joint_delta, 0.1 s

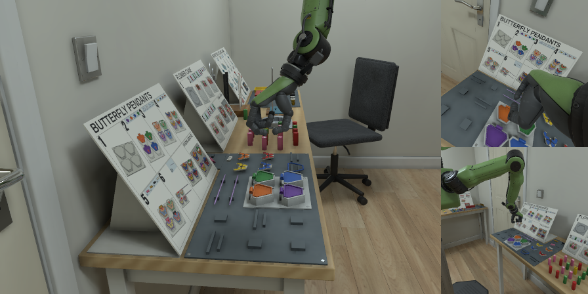R joints -50 124 125 -30 141, 441 -293 159, 1 24 -97, 98 -18 -4, 2, tips 18 35 106, 18 60 108, 7 43 74, -10 40 66. Torso joints 731. Base. Camera 614 507 421, -7 -94 -32, -99 9 -6

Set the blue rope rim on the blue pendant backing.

R494483491501485501t500499500i500499500m500500500r500500500 B500500500
